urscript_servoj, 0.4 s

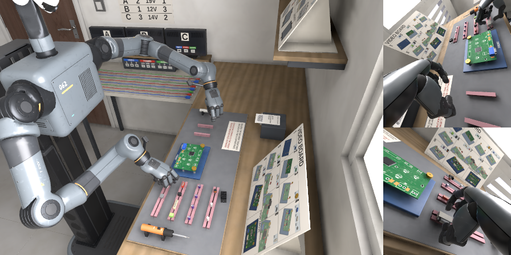R joints 23 39 -78 118 -13 -86 97, 420 -45 830, 10 0 -99, 98 -17 10, 16, tips 17 24 107, 26 68 109, 6 44 74, -13 40 67. L joints 20 75 -31 105 95 -51 -37, 537 312 913, 0 0 -100, -55 83 0, 16, tips 17 -23 108, 26 -69 109, 6 -44 75, -13 -40 66. Torso joints 712. Base. Camera 752 -691 1653, -24 75 -61, 96 26 -6
servoj([0.4014, 0.6793, -1.3617, 2.0564, -0.2352, -1.4989, 1.6965]) # right
rq_move(213) # right
set_thumb([0.017, 0.024, 0.107]) # right
set_index([0.026, 0.068, 0.109]) # right
set_middle([0.006, 0.044, 0.074]) # right
set_ring([-0.013, 0.040, 0.067]) # right
servoj([0.3479, 1.3022, -0.5470, 1.8312, 1.6657, -0.8870, -0.6454]) # left
rq_move(211) # left
set_thumb([0.017, -0.023, 0.108]) # left
set_index([0.026, -0.069, 0.109]) # left
set_middle([0.006, -0.044, 0.075]) # left
set_ring([-0.013, -0.040, 0.066]) # left
set_torso([0.712])
set_base([0.000, 0.000, 0.0000])

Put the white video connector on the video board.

servoj([0.3922, 0.6721, -1.3699, 2.0214, -0.2514, -1.4722, 1.7093]) # right
set_thumb([0.017, 0.024, 0.108]) # right
set_ring([-0.013, 0.041, 0.066]) # right
rq_move(212) # left
set_thumb([0.017, -0.024, 0.107]) # left
set_middle([0.006, -0.044, 0.074]) # left
set_base([0.000, 0.000, 0.0001])
